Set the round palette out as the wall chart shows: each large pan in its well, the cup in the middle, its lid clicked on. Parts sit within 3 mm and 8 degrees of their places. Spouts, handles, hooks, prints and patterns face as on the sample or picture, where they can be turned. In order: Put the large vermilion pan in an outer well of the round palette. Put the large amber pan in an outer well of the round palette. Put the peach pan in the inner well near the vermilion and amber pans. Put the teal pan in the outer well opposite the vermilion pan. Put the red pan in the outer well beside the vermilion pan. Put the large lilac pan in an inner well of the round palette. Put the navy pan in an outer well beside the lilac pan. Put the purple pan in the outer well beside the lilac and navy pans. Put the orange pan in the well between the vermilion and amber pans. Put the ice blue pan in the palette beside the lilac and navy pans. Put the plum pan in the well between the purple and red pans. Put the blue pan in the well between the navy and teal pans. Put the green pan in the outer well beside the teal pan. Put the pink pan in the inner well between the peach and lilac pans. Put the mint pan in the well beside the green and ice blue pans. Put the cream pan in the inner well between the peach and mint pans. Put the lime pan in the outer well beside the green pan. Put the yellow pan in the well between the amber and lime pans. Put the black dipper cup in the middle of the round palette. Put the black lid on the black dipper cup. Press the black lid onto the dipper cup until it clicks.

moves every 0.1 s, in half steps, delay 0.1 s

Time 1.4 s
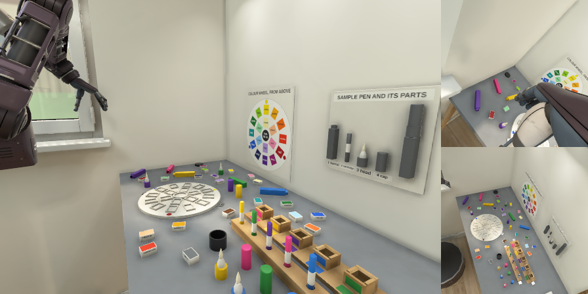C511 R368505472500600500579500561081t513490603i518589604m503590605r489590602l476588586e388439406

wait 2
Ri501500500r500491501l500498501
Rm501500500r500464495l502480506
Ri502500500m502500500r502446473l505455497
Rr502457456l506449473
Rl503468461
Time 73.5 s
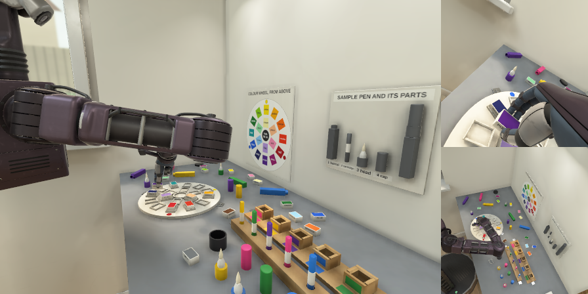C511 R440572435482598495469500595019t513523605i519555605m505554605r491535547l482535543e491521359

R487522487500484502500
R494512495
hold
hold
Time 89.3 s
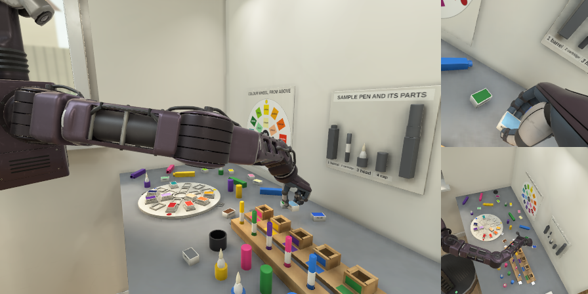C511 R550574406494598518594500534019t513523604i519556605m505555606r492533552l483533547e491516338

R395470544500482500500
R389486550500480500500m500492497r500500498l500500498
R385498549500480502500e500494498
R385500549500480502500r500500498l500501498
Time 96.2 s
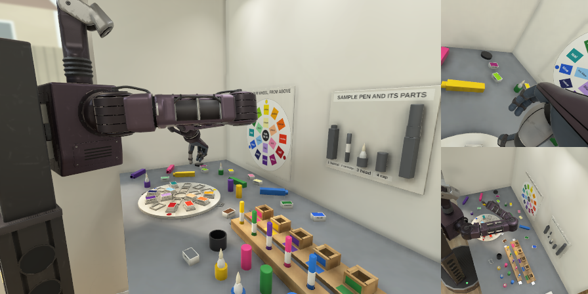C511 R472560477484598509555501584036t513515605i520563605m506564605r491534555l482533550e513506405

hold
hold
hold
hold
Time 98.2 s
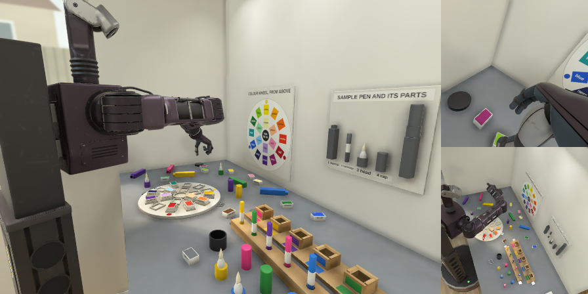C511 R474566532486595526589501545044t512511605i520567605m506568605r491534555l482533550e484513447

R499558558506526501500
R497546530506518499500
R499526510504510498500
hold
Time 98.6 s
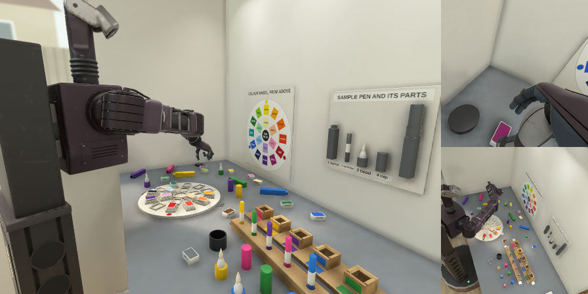C511 R474575540490595531595500533044t512511605i520567605m506568605r491534555l482533550e470522453

R500502498
hold
hold
R498510498
R496520498
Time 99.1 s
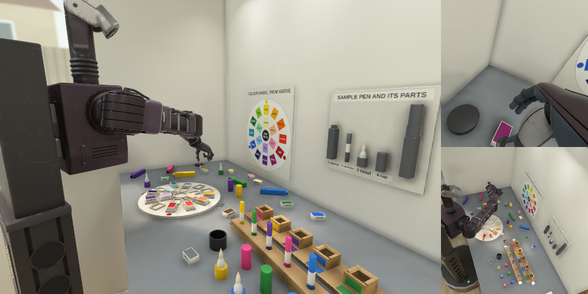C511 R474575540490595531595500532044t512511605i520567605m506568605r491534555l482532550e470522453

R496530498e488528501
R496530498
R496530498
R498524498t500506500i500495500m500495500
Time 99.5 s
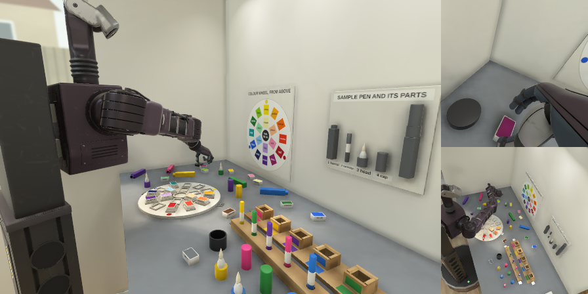C511 R473581540490595531595500532044t512511605i520567605m506568605r491534555l482533550e467527452

R498516500
R498508500i500495500m500495500
Rt500505500i500495500m500495500
R498500498t500499500i500501500m500495500
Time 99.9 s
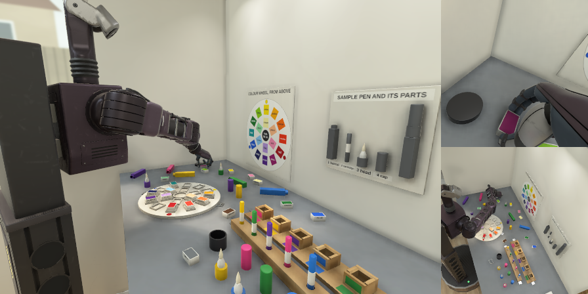C511 R473584540490595531595500532034t513516605i520563605m506563605r491534555l482533550e466528452

Rt500502500i500499500m500499500
Rt501509498i499497499m500498498r500500499l501500498
Rt501516497i499494499m499495498r500500498
Rt501516496i499493499m499494498
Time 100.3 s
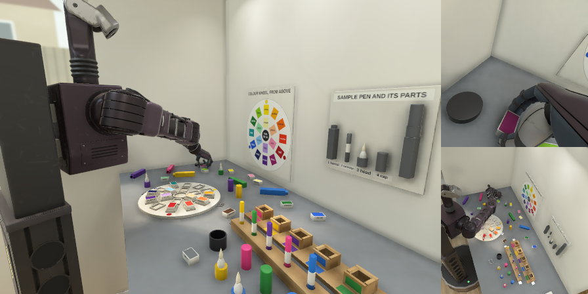C511 R473584540490595531595500532032t513517604i520562605m506562605r491534554l482533549e466528452

R500496500i500492499m499493499r500500498l501500498
R498484498r500500498
R497468494m500492498r500500498l501500498
R492454479500490502500r500500498l500500498
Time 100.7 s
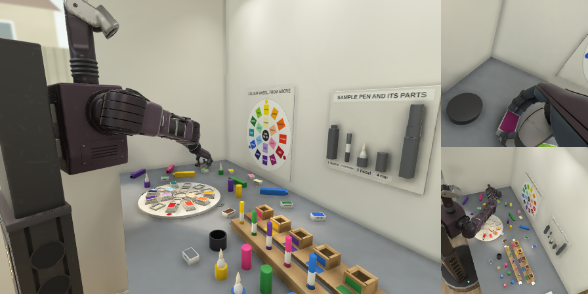C511 R473583539490595531595500532031t513518604i520562605m505562605r492534552l483533547e467528452

R485448464500476502500
R482456456500466500500r500500498l500500498
R480468456500460500500
R480478458500458500500r500501498l500501498e564482460
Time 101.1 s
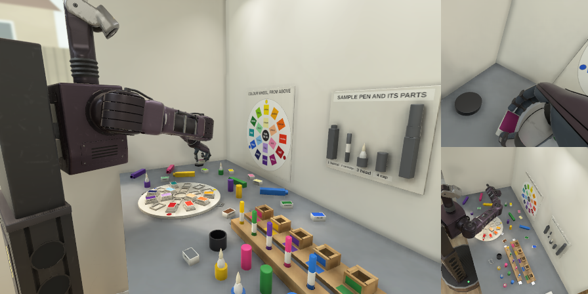C511 R470573532484595528587500550031t513518604i520562605m505562605r492534550l482533545e483523445

R480482458500456500500
R480484456500456500500
R478488456498456502500t500514497r500501498l500501499
R476488458498456500500
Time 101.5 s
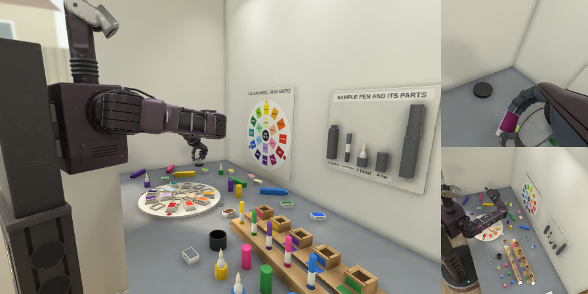C511 R467571524477594524571499570031t513518604i520562605m505562605r492535548l482534544e491521439

R476490458500456500500
R478492458500458500500e533486467
R478494456500458502500e531484467
R478494456500458500500
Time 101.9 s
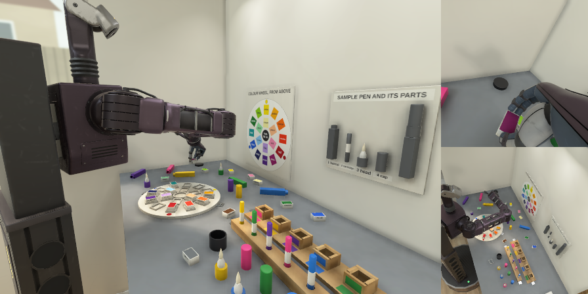C511 R462569515471595515544500590031t512518604i520561605m505562605r492536547l482534543e500518430

R478496456500458500500
R478498458498458500500
R478500458498458500500
R478500456500456500500
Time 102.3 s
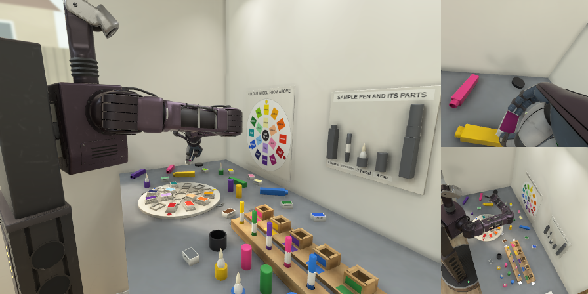C511 R458569506468595506517500599031t512518604i520561605m505562605r492536547l482534543e505516425

R478498456500456500500
R480498456500458500500
R478498456498458500500
R480500456498458500500
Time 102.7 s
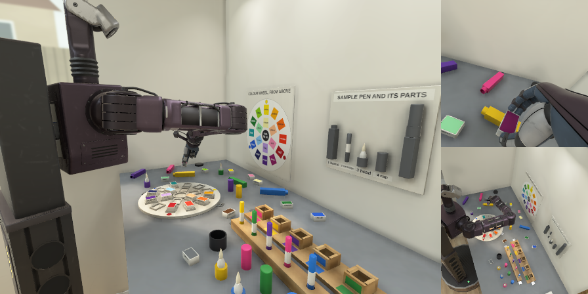C511 R454568497468595496488500599031t512518604i520561605m505562605r492536547l482534543e508514420

R480500456500456500500
R482500456500456500500
R484500454500456500500t502514497i499492498r500501500l500501500
R484500454498458500500
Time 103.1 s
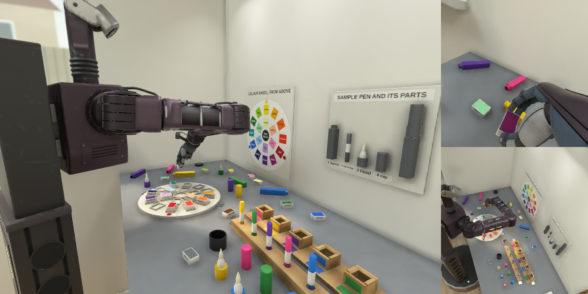C511 R451568488470595487460500592031t512518604i520561605m505562605r492536547l482535543e509515417

R484500456498460500500
R489498473500472500500
R493498489
hold
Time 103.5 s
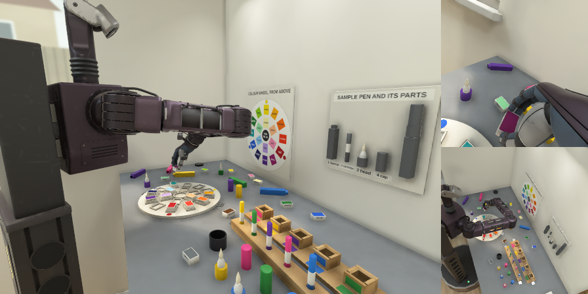C511 R449568482473595482443500582031t513518604i520561605m505561605r492536547l482535543e510517416

hold
R494500481498484500500e502500496
R489500465500468500500e503504494
R488500455500458500500e503504494
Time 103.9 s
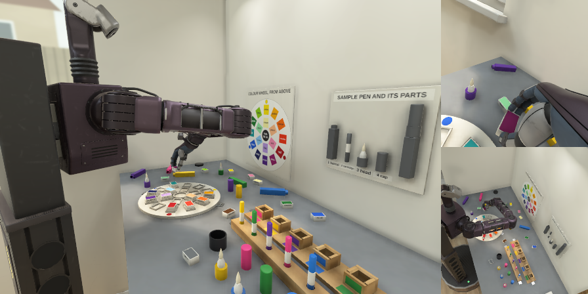C511 R449568480474595480438500578031t513518604i520561605m505561605r492536547l482535543e510517416

R488500455500458500500e500508496
R488500453498458500500
R488498453500458500500
R490500453500458500500
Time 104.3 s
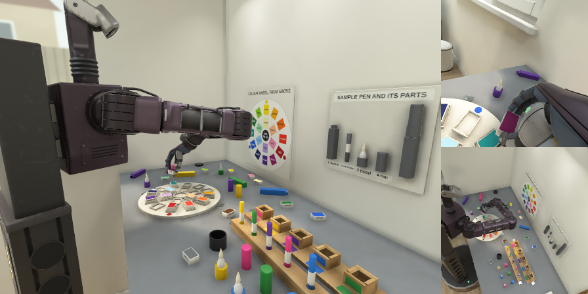C511 R447568469482595473416500554031t513518604i520561605m505561605r492536547l482535543e510519415

R490500453500456500500
R491498451498456500500
R492498453500458498500
R493500451500458498500
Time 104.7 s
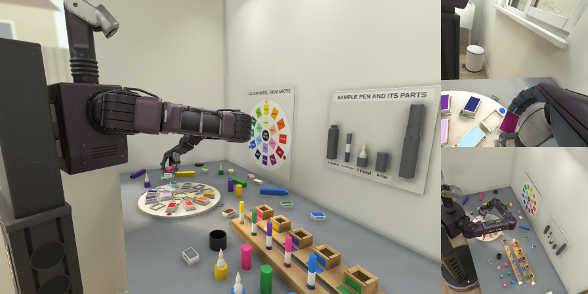C511 R446568459491595469404500528031t513518604i520561605m505561605r492536547l482535543e509520415

R493500451500458500500e497494508
R493500451498458500500e499480510
R495498451498456500500e498462516
R495500451498458500500e498456516
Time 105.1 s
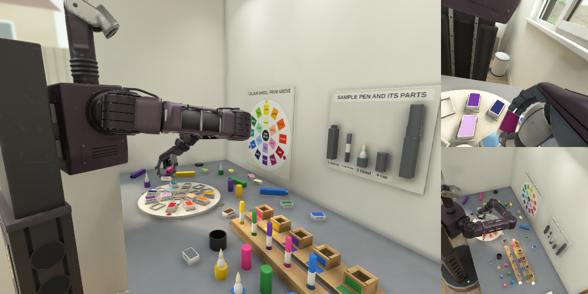C511 R445569451499595468400500503031t513518604i520561605m505561605r492536547l482535543e509519416

R495500449500458500500e496456516
R495500449500458500500e495464516
R497500451500458498500e490462521
R495502451498458498500
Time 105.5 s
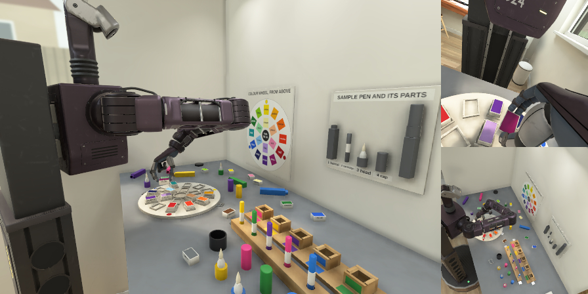C511 R445569441508595469404500474031t513518604i520561605m505561605r492536547l482535543e509511419

R495504449498458500500
R495506449498456500500
R497508449500458500500
R494512453500458500500
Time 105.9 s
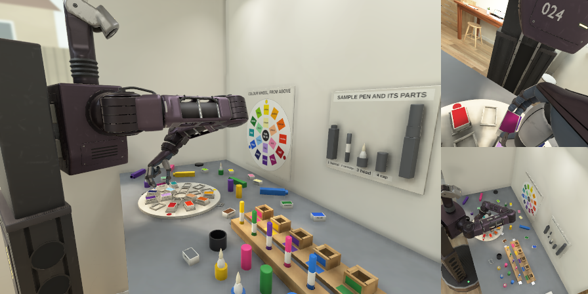C511 R445570431517595473415500447031t513518604i520561605m505561605r492536547l482535543e507508422

R494518455500458500500
R494522461500460500500
R493524465500464500500
R494522477500472500500
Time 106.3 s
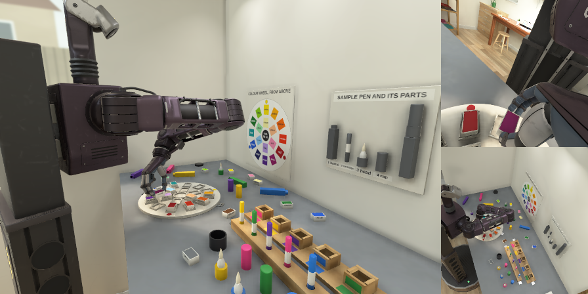C511 R444573423524595479433500426031t513518604i520561605m505561605r492536547l482535543e504511426

R495518487498478500500
R496510496
hold
hold
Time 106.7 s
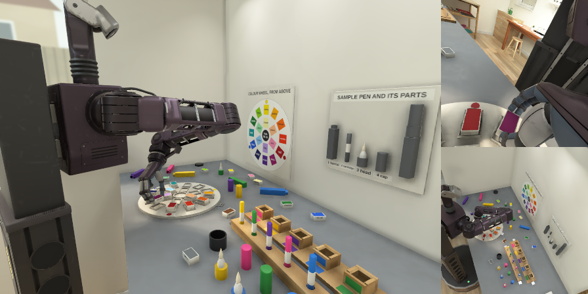C511 R444577420527595481443500418031t513518604i520561605m505561605r492536547l482535543e502514429

hold
R498508500498500500500
R498514500494500499500e493500509
R498518500e491494513
R498514500496500500500e493490511
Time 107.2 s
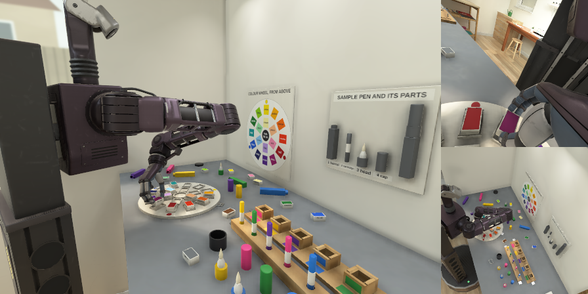C511 R444578420527594479443498418031t513518604i520561605m505561605r492536547l482535543e501515430

R498512500e493492509
R498510500e491490511
R498508502e493490509
R498506500t500511498i499494499m500495498e495488508
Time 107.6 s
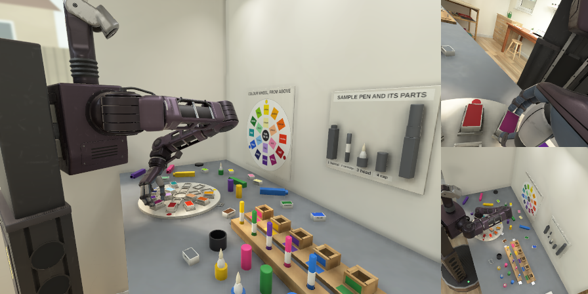C511 R444581420527594478443497418031t513517604i520561605m505561605r492536547l482535543e499512433

R498504500t500504500i500498500m500498500
Rt500499500i500501500m500501500
Rt500497500i500503500m500504501
Rt500496500i500505500m500506501
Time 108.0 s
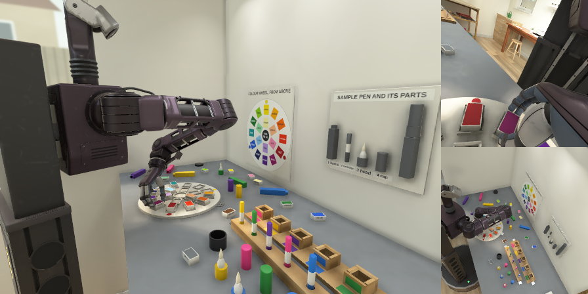C511 R444581420527594478443497418035t513515605i520563605m505562605r492536547l482535543e499511433

Rt500495500i500505500m500506500r500498502l501498502
Rt500497500m500503500r500499503l501497503
Rr500498506l500499504
R500492500t500505500i500498500m500498500r500499506l500499506
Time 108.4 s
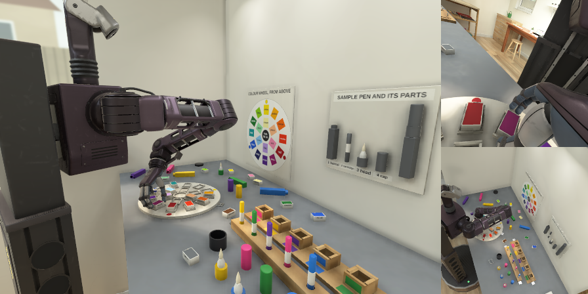C511 R444582420527594478443497418044t513511604i520567605m506568605r492535550l482533546e499512433

R502478500t500510499i500496500m500496499r500499504l500500503e502478498
R518464502502506500500t500503500i500499500m500499500r500500503l500500503
R542456502502516502500t500507499i500496500m500496499r499500500l500501500e537434453
R564460502504526504500t500497500i500499500m500499500r500500501l500500501
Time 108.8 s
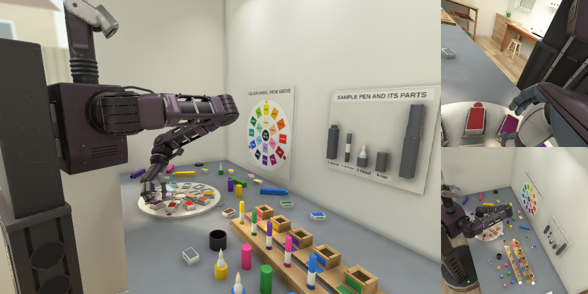C511 R448576420525594478440497420034t513518604i520565605m505565605r492534555l482533550e502505429

R574472503506534505500
R574484505506538505500
R574490505506542505500
R572496507508542505500
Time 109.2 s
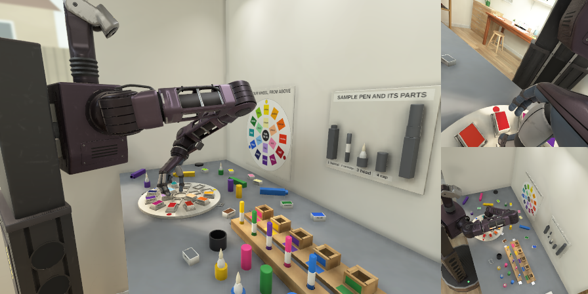C511 R461572421517596476424497435036t513515604i520563605m505564605r492534556l482533550e511499414

R572498507508540503500
R572498505508540503500e516496413
R570498505508540503500
R572498505508542501500
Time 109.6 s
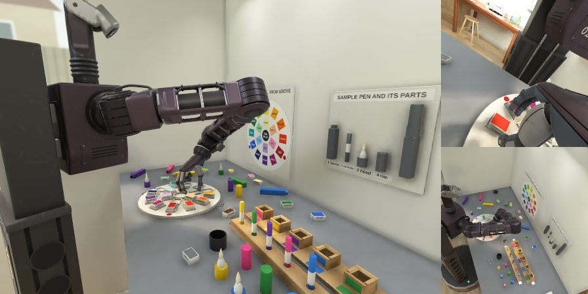C511 R475571422507597478409497459036t513515604i520564605m505564605r492534556l482533550e516499394

R572500503508542501500
R572500501508540501500
R570500499508540501500
R570498499508540499500
